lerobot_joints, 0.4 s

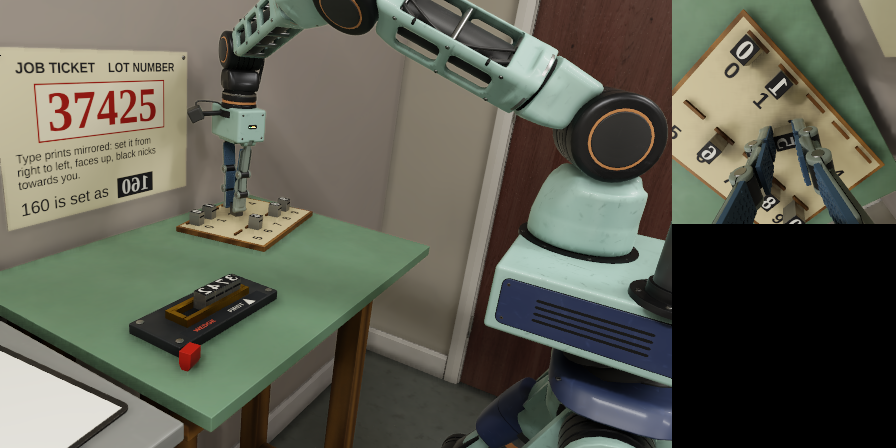R joints -21 64 -52 70 49 68 77, 649 -59 44, 0 0 -100, 95 -32 0, 20. Torso joints 366. Base. Camera 8 758 377, 42 -84 -33, -87 -48 10
{"j1.pos": -21.0, "j2.pos": 63.7, "j3.pos": -51.8, "j4.pos": 69.9, "j5.pos": 49.4, "j6.pos": 68.3, "j7.pos": 76.9, "grip.pos": 15, "t1.pos": 366.2, "forward.pos": 0.0, "left.pos": 0.0, "turn_left.pos": 0.0}

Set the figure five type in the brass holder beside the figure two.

{"j1.pos": -21.1, "j2.pos": 63.0, "j3.pos": -52.1, "j4.pos": 69.8, "j5.pos": 49.0, "j6.pos": 68.9, "j7.pos": 77.1, "grip.pos": 8, "t1.pos": 366.3, "forward.pos": -0.2, "left.pos": 0.2, "turn_left.pos": 0.0}
